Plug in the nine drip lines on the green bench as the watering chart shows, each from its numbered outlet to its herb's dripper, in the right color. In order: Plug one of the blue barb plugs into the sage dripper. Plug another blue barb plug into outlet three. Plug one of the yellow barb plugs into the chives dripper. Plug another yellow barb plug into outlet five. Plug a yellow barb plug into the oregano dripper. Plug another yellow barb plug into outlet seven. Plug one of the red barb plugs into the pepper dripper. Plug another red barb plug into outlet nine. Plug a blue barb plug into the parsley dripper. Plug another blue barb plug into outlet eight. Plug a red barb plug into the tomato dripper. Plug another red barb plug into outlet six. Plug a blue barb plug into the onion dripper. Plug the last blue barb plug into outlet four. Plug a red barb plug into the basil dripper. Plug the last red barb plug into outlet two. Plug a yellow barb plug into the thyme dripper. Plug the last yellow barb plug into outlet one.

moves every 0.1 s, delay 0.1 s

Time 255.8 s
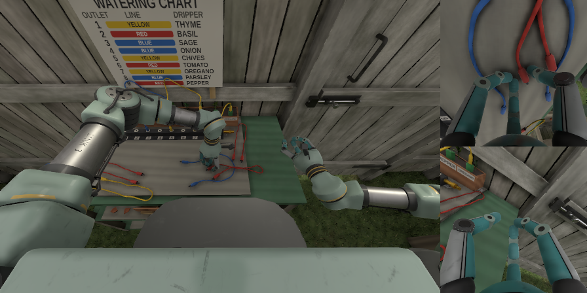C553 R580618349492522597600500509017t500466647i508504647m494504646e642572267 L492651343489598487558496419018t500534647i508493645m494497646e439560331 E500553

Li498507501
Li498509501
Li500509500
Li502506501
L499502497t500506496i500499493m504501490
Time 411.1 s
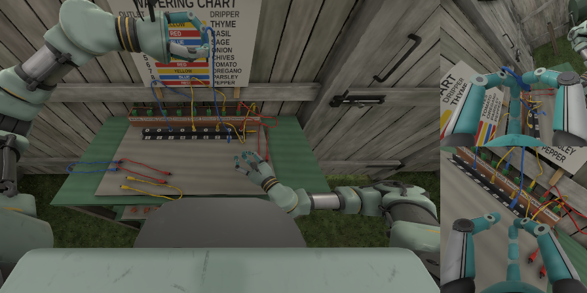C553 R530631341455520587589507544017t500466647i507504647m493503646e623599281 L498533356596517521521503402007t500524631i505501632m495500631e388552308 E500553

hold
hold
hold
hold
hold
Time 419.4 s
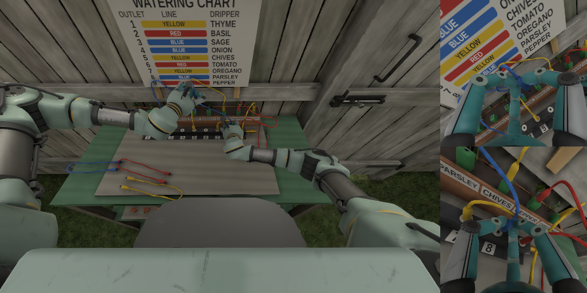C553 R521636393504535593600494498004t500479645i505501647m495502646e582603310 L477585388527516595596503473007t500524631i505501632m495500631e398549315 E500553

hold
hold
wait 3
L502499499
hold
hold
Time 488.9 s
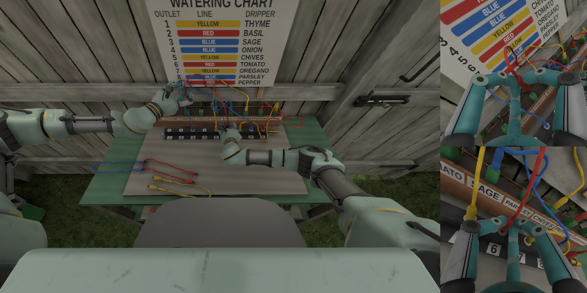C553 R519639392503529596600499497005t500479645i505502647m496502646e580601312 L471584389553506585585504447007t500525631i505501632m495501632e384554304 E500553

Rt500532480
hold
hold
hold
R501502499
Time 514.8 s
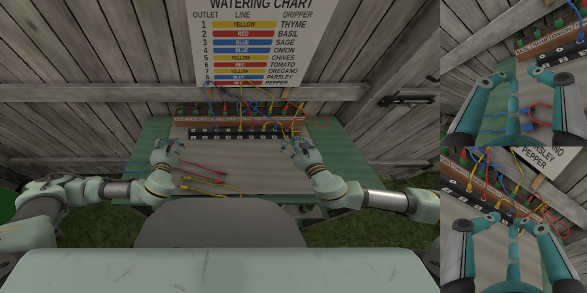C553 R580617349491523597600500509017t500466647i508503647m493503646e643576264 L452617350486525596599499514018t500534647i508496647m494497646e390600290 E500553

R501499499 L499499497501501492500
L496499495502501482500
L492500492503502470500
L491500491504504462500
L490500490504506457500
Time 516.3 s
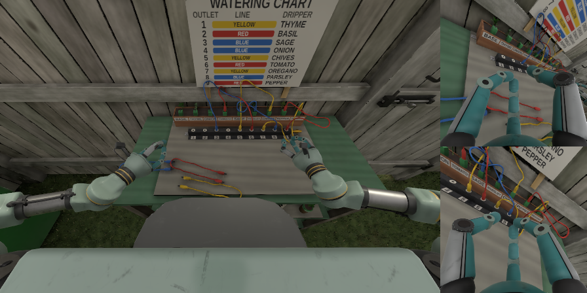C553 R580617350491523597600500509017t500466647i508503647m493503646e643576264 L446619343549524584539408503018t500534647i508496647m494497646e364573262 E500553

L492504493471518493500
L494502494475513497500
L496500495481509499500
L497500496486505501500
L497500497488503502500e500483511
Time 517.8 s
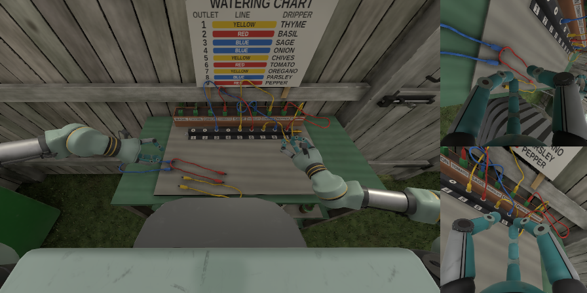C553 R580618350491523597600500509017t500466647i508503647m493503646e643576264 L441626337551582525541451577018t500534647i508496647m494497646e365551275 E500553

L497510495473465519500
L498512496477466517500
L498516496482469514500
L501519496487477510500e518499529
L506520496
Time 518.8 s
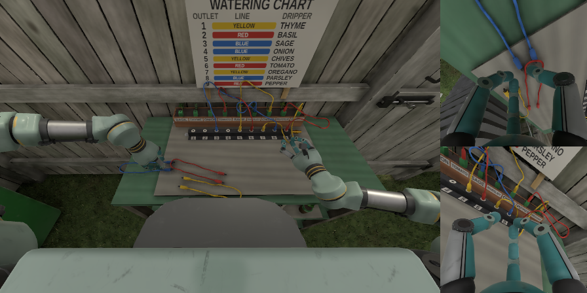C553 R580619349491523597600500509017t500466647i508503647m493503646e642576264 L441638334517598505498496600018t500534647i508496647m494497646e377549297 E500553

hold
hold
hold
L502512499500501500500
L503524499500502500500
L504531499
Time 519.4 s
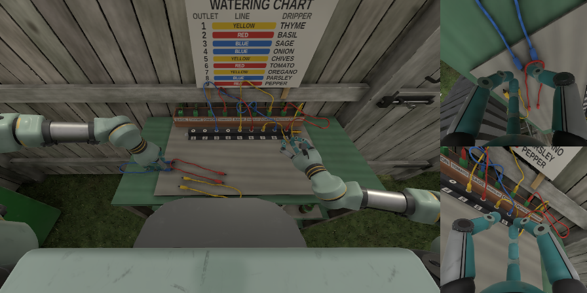C553 R580619349491523597600500509017t500466647i508503647m493503646e642576264 L441640334517598505498495600018t500534647i508496647m494497646e378550297 E500553

L502529499
L501522499501501500500
L500515498
L500508494
L500504489
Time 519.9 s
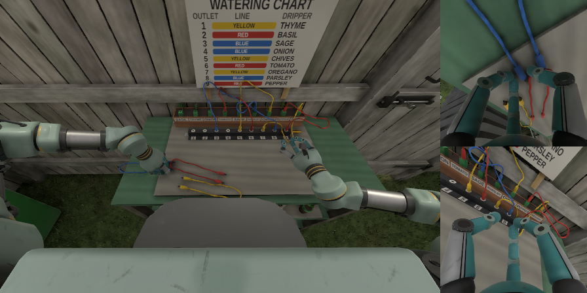C553 R580619349491523597600500509017t500466647i508503647m493503646e642576264 L442650333517598505500495600018t500534647i508496647m494497646e380556299 E500553

L500504489500500500500
L500505492
L500505496
L500504498t500499500
hold
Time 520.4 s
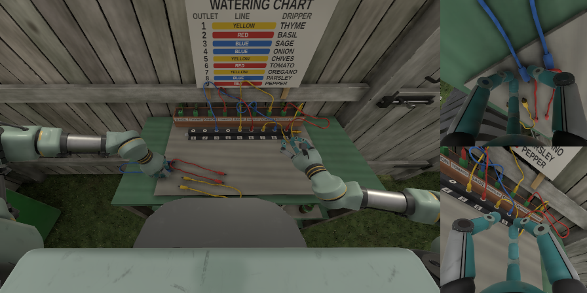C553 R580619349491523597600500509017t500466647i508503647m493503646e642576264 L442652331517598505500495600018t500534647i508496647m494497646e379558299 E500553

L500502499i498500500
Li498499500
hold
Li498498500
hold
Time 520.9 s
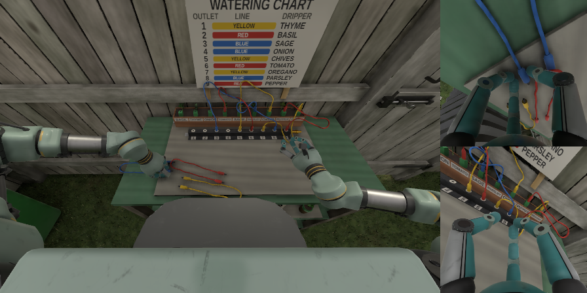C553 R580619350491523597600500509017t500466647i508503647m493503646e642576264 L442652331517598505500495600016t500534647i507497646m493497646e379558299 E500553

Li498497500
L500499499i499497500
L500498499
L499497499i500497501
L498498498i500497501
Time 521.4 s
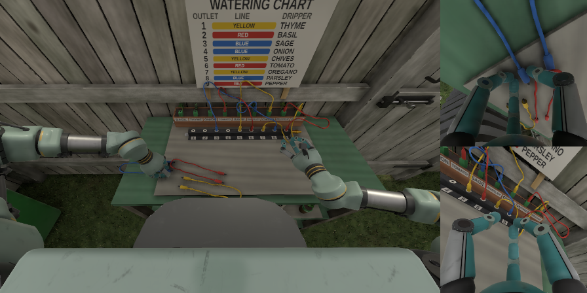C553 R580619349491523597600500509017t500466647i508503647m493503646e642576264 L442652331517598505500495600017t500534647i507495646m493497646e379558299 E500553

L497500498i500499501
L498502498i500501500
Li500502500
Li501503499
Li502504500
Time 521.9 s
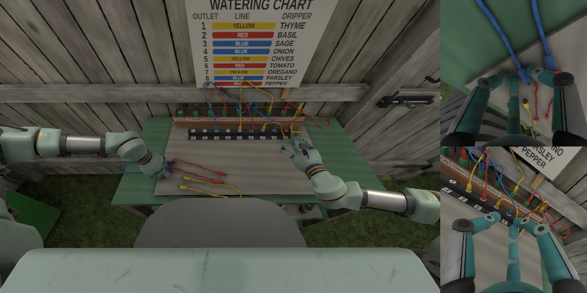C553 R580618349491523597600500509017t500466647i508503647m493503646e642576264 L441652331517598505500495600017t500534647i506495646m493497646e379558298 E500553

Li503504500
Li504503501
L499500500i504501502
Li504499503
L499501500t500506496i499499495m503501491
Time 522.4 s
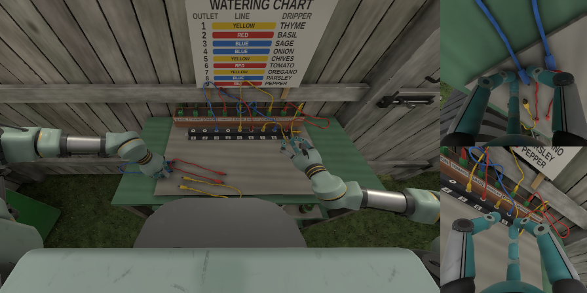C553 R580619349491523597600500509017t500466647i508503647m493503646e642576264 L441652331517598505500495600016t500534647i507499646m493497646e379558298 E500553

L499503500t500505494i496499487m503501487
L499506500e503502504
L500507499t500500495e504502505
L500507499t500496494
L500505499i497500497
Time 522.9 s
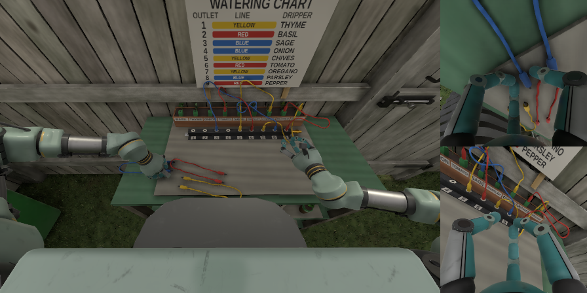C553 R580618349491523597600500509017t500466647i508503647m493503646e643576264 L441654331517598505500495600018t500538640i506498635m494498634e379558298 E500553

L500504498t500496495
Lt500495496
Lt500495497
hold
hold
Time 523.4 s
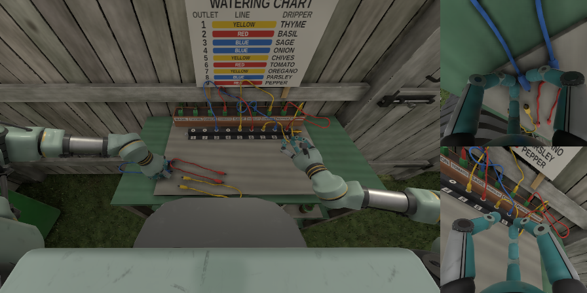C553 R580618349491523597600500509017t500466647i508503647m493503646e643576264 L441655331517598505500495600013t500530633i506498634m494498634e380558299 E500553

Lt500499500
hold
hold
Li493502495m507502495
Lt500492497i483508486m516508486
Lt500499500i497500499m502500499
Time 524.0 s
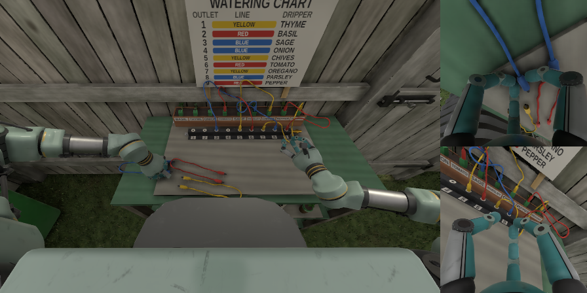C553 R580618349491523597600500509017t500466647i508503647m493503646e643576264 L441655331517598505500495600011t500529633i506499633m495499633e380558299 E500553

Lt500503501i498498499
L500499499t500498499i488503491m511503491
Lt500488494i479509479m520509480
Lt500484491i476510475m523511476
Lt500488493i478508478m522509479
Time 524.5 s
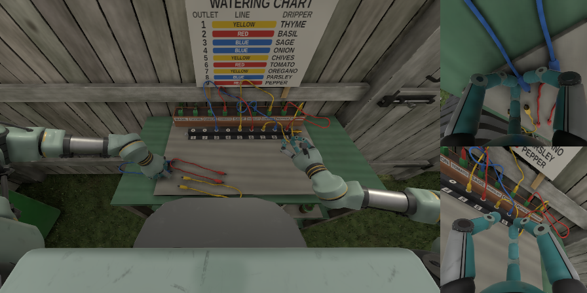C553 R580618349491523597600500509017t500466647i508503647m493503646e643576264 L441655331517598505500495600008t500526631i505501632m495501631e380558299 E500553

Lt500491496i480507481m520508482
Lt500493498i481507483m519507484
hold
hold
L501499499t500492497
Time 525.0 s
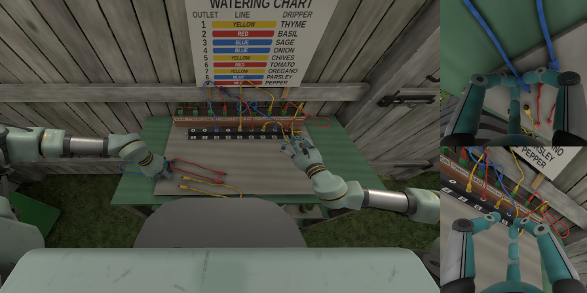C553 R580618349491523597600500509017t500466647i508503647m493503646e643576264 L441655331517598505500495600008t500525631i505501632m495501632e380558299 E500553

hold
hold
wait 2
L493487499502499498500
L485473499505499497500
L476455499509499494500
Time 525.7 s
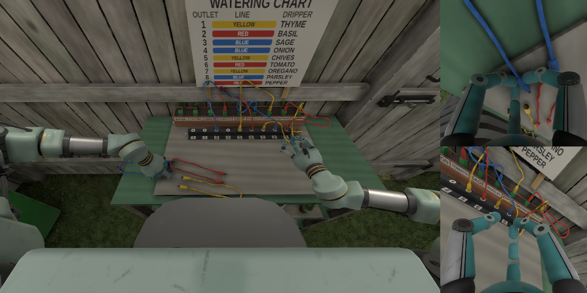C553 R580618349491523597600500509017t500466647i508503647m493503646e643576263 L441654331517598505500494600008t500525631i505501632m495501632e380558299 E500553

L471442498513500493500
L470433498517505492500
L474428499520510492500
L481427500524518493500t500490495i479508480m521509480
L489427502526525496500t500488494i477509477m523510477
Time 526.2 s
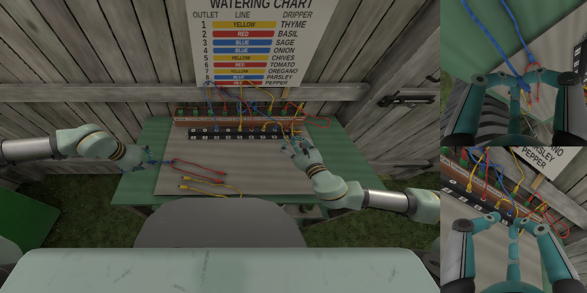C553 R580617349491523597600500509017t500466647i508503647m493503646e643576264 L431631332528593523503475597008t500525631i505501632m495501632e366551278 E500553

L497431503528532500500t500486492i475510473m525511474
L504436503529536503500t500487493
L510443503529538506500
L515448504529539508500
L519453504528539510500
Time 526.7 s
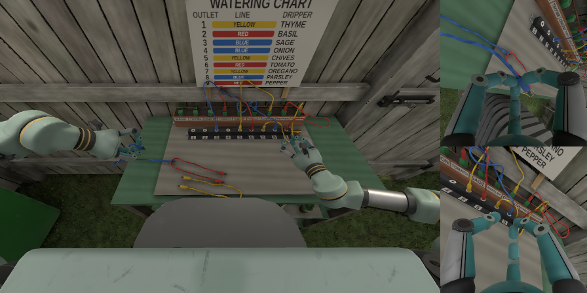C553 R580618350491523597600500509017t500466647i508503647m493503646e643576264 L431606334541582540540444572007t500524631i505501632m495501632e360549259 E500553

L521457505528540510500
L524460504528540511500e502491505
L526462505528540510500e502489509
L528464505529539510500
L530465505529538509500
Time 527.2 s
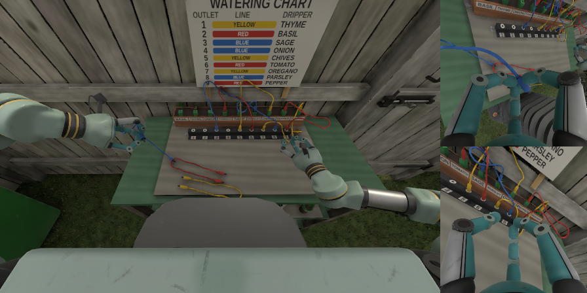C553 R580618350491523597600500509017t500466647i508503647m493503646e643576264 L440591336553572544573435518007t500524631i505501632m495501632e360547258 E500553

L532466505530538508500t500489494i476509476m523510476
L533467505531538506500t500493497i480507482m519508482
L534468506532537505500m519508483
L535468506533537503500
L537468506534536502500
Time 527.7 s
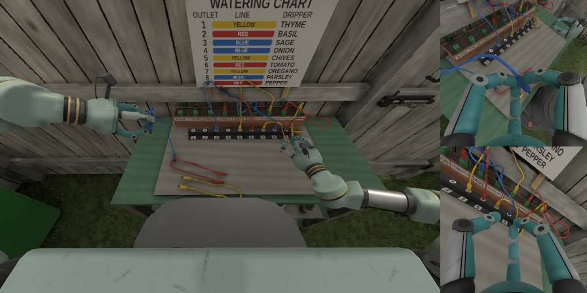C553 R580618350491523597600500509017t500466647i508503647m493503646e643576264 L453578338568561540573447457007t500525631i505501632m495501632e362543264 E500553

L537468506535535500500
L538468506535533498500
L538467506536531496500e511503530
L538463506537529493500e513507532
L537460506536527491500e514509533
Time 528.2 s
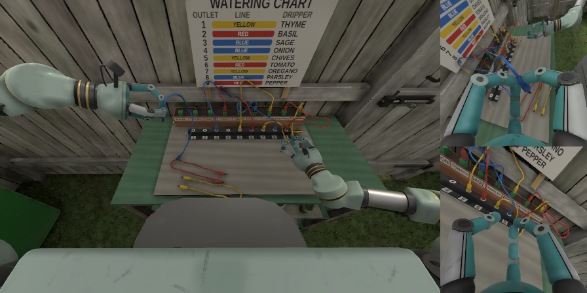C553 R580618349491523597600500509017t500466647i508503647m493503646e643576264 L467566340585544529542477412007t500525631i505501632m495501632e365542274 E500553

L532459505528520492500
L525461503518513495500
L515465501510506497500
L508469499
L503473499
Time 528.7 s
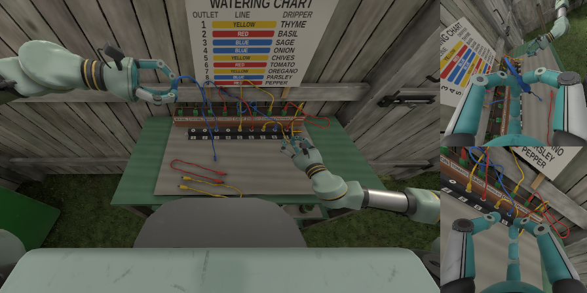C553 R580618349491523597600500509017t500466647i508503647m493503646e643576263 L478551342593530521521502402007t500525631i505501632m495501632e369543284 E500553

L500476498
L500479499
L500481499
L500481499
L500482498
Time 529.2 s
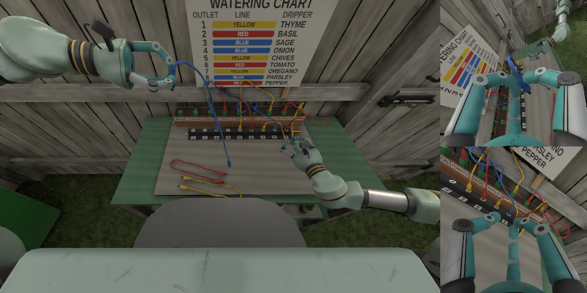C553 R580618349491523597600500509017t500466647i508503647m493503646e643576264 L478543342593529521521503402007t500525631i505501632m495501632e370540285 E500553

L500482498
L500482498
L500483499
L500484499
L500485499
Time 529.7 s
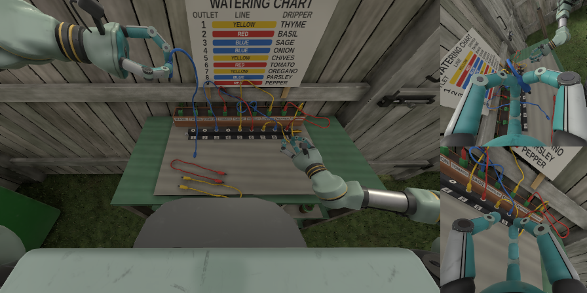C553 R580618349491523597600500509017t500466647i508503647m493503646e643576264 L478537342593529521521503402007t500525631i505501632m495501632e371537285 E500553

L500487498
L500491498
hold
hold
hold
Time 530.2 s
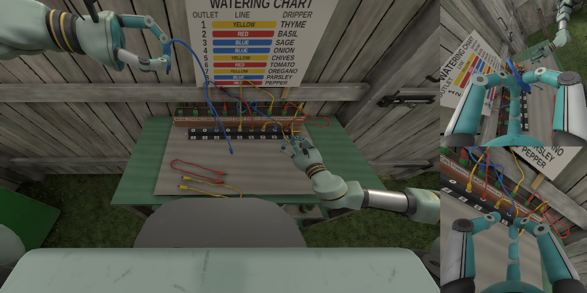C553 R580618349491523597600500509017t500466647i508503647m493503646e643576264 L478533342593529521521503402007t500525631i505501632m495501632e372536286 E500553

hold
hold
hold
hold
hold
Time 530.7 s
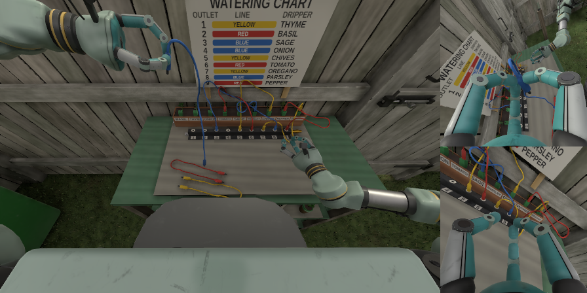C553 R580618349491523597600500509017t500466647i508503647m493503646e643576264 L478533342594529521521503402007t500525631i505501632m495501632e372536286 E500553

hold
hold
hold
hold
hold
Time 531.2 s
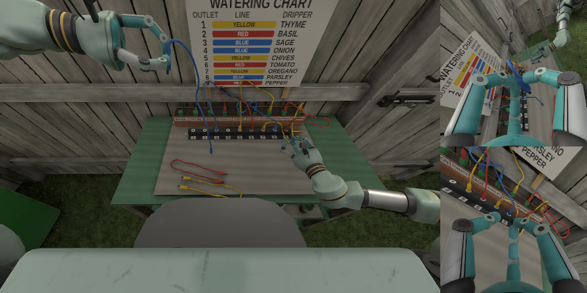C553 R580618349491523597600500509017t500466647i508503647m493503646e643576264 L478533342594529521521503402007t500525631i505501632m495501632e372536286 E500553

hold
hold
hold
hold
hold
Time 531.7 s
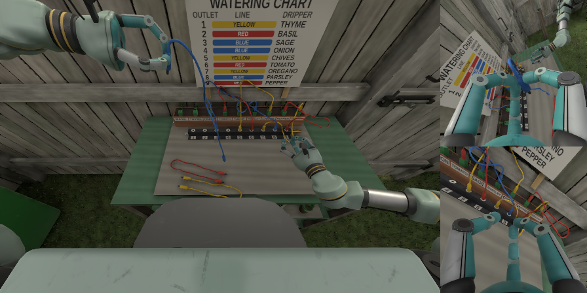C553 R580618349491523597600500509017t500466647i508503647m493503646e643576264 L478533342594529521521503402007t500525631i505501632m495501632e372536286 E500553

hold
hold
hold
hold
hold
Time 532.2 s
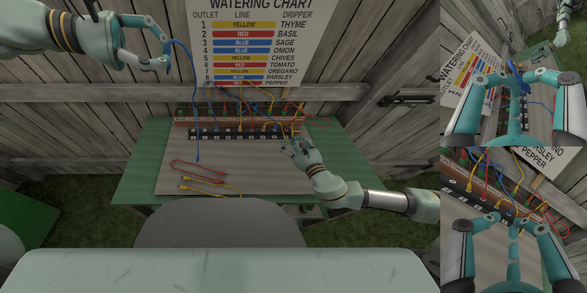C553 R580618349491523597600500509017t500466647i508503647m493503646e643576264 L478533342594529521521503402007t500525631i505501632m495501632e372536286 E500553

hold
hold
hold
hold
hold
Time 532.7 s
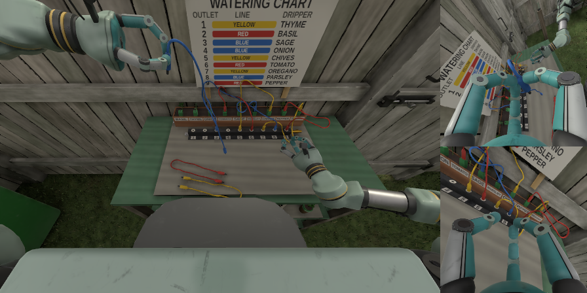C553 R580618349491523597600500509017t500466647i508503647m493503646e643576264 L478533342594529521521503402007t500525631i505501632m495501632e372536286 E500553

hold
hold
hold
hold
hold
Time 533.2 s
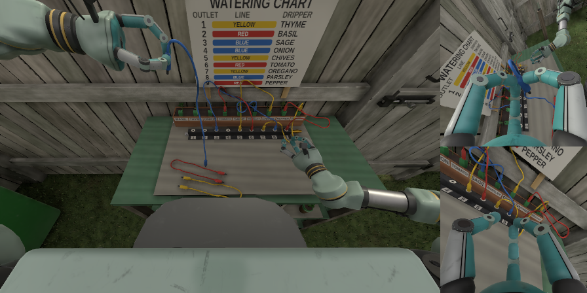C553 R580618349491523597600500509017t500466647i508503647m493503646e643576264 L478533342594529521521503402007t500525631i505501632m495501632e372536286 E500553

hold
hold
hold
hold
hold
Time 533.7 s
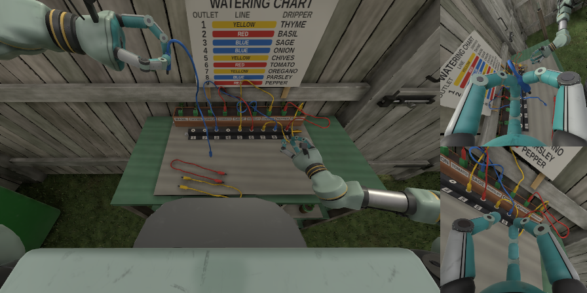C553 R580618349491523597600500509017t500466647i508503647m493503646e643576264 L478533342594529521521503402007t500525631i505501632m495501632e372536286 E500553

hold
hold
hold
hold
hold
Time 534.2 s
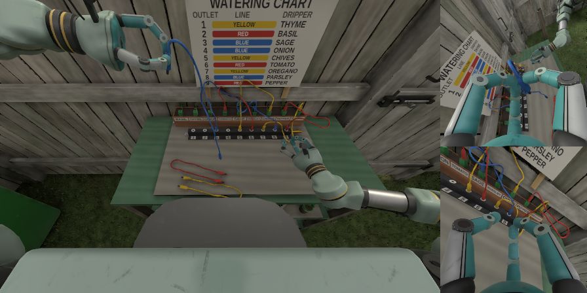C553 R580618349491523597600500509017t500466647i508503647m493503646e643576264 L478533342594529521521503402007t500525631i505501632m495501632e372536286 E500553

hold
hold
hold
hold
hold
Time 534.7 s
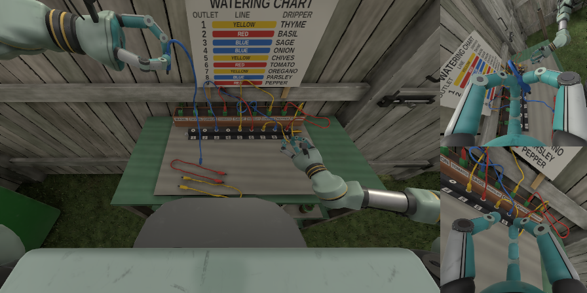C553 R580618349491523597600500509017t500466647i508503647m493503646e643576264 L478533342594529521521503402007t500525631i505501632m495501632e372536286 E500553

hold
hold
hold
hold
hold
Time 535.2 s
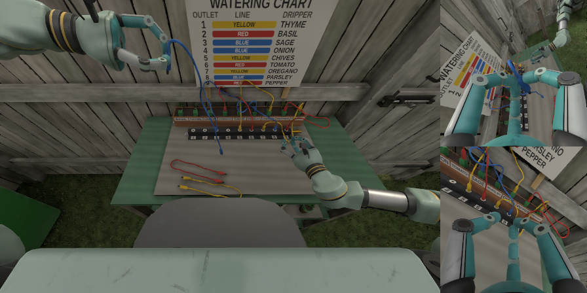C553 R580618349491523597600500509017t500466647i508503647m493503646e643576264 L478533342594529521521503402007t500525631i505501632m495501632e372536286 E500553

hold
hold
hold
hold
hold
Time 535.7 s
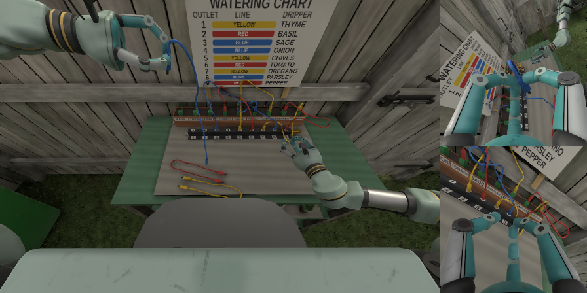C553 R580618349491523597600500509017t500466647i508503647m493503646e643576264 L478533342594529521521503402007t500525631i505501632m495501632e372536286 E500553

hold
hold
hold
hold
hold
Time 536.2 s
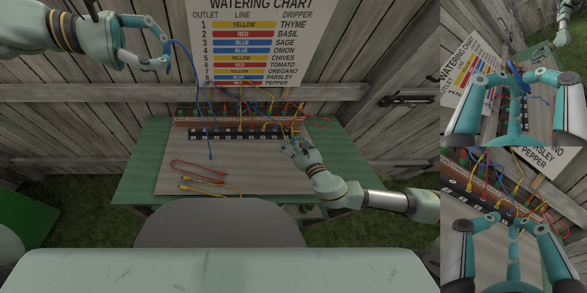C553 R580618349491523597600500509017t500466647i508503647m493503646e643576264 L478533342594529521521503402007t500525631i505501632m495501632e372536286 E500553

hold
hold
hold
hold
hold
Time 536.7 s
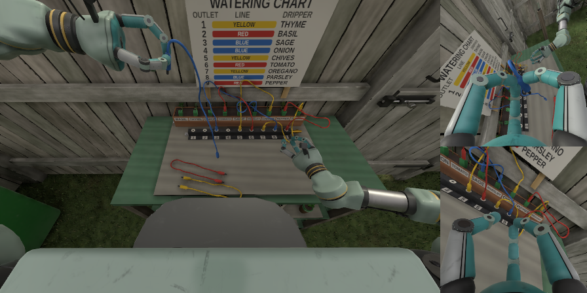C553 R580618349491523597600500509017t500466647i508503647m493503646e643576264 L478533342594529521521503402007t500525631i505501632m495501632e372536286 E500553

hold
hold
hold
hold
hold
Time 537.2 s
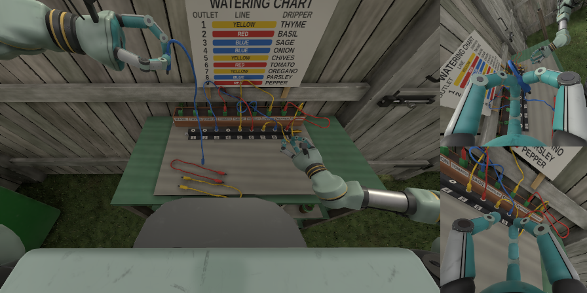C553 R580618349491523597600500509017t500466647i508503647m493503646e643576264 L478533342594529521521503402007t500525631i505501632m495501632e372536286 E500553

hold
hold
hold
hold
hold
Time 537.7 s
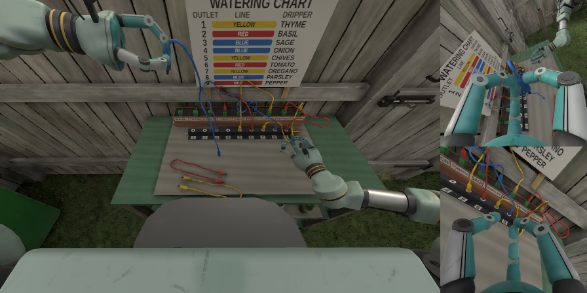C553 R580618349491523597600500509017t500466647i508503647m493503646e643576264 L478533342594529521521503402007t500525631i505501632m495501632e372536286 E500553

hold
hold
hold
hold
hold
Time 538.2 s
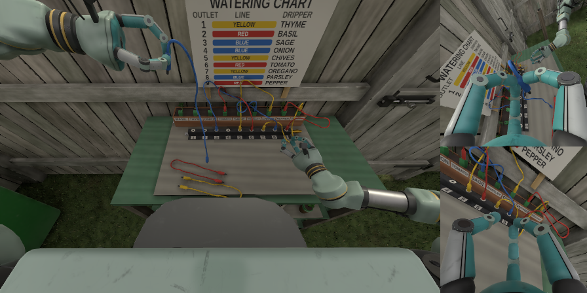C553 R580618349491523597600500509017t500466647i508503647m493503646e643576264 L478533342594529521521503402007t500525631i505501632m495501632e372536286 E500553

hold
hold
hold
hold
hold
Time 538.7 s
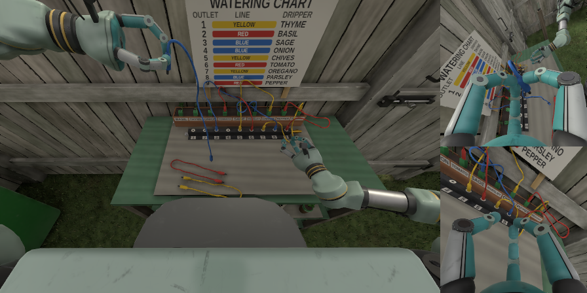C553 R580618349491523597600500509017t500466647i508503647m493503646e643576264 L478533342594529521521503402007t500525631i505501632m495501632e372536286 E500553

hold
hold
hold
hold
hold
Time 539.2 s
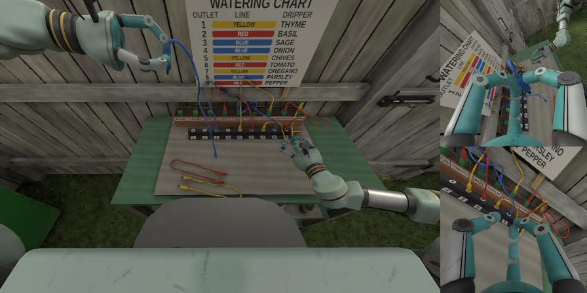C553 R580618349491523597600500509017t500466647i508503647m493503646e643576264 L478533342594529521521503402007t500525631i505501632m495501632e372536286 E500553

hold
hold
hold
hold
hold
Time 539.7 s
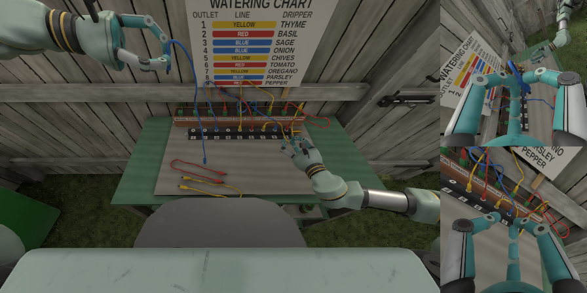C553 R580618349491523597600500509017t500466647i508503647m493503646e643576264 L478533342594529521521503402007t500525631i505501632m495501632e372536286 E500553

hold
hold
hold
hold
hold
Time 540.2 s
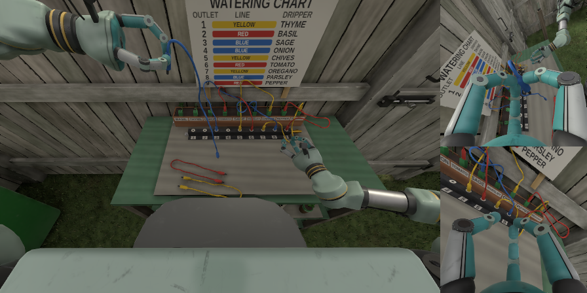C553 R580618349491523597600500509017t500466647i508503647m493503646e643576264 L478533342594529521521503402007t500525631i505501632m495501632e372536286 E500553

hold
hold
hold
hold
hold
